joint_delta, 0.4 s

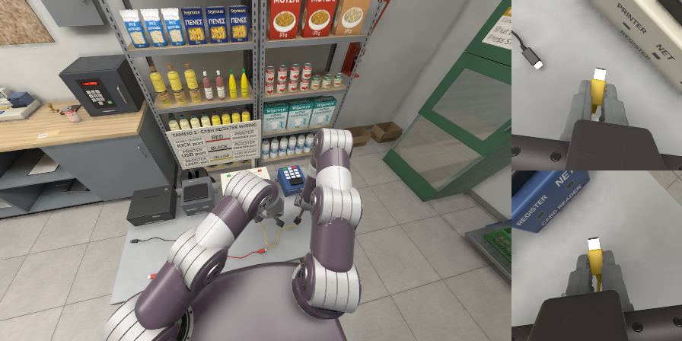R joints 21 55 7 125 9 -36 3, 419 -353 90, 40 -26 -88, -55 -83 -1, 15. L joints -52 68 -6 97 120 -35 -40, 420 -99 101, 41 27 -87, 56 -83 1, 15. Torso joints 864. Base. Camera 19 -20 878, 64 -14 -75, -22 -98 0

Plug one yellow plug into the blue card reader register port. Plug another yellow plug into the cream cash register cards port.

R552500515505324481445485 L464511501474433542431485 B500500500
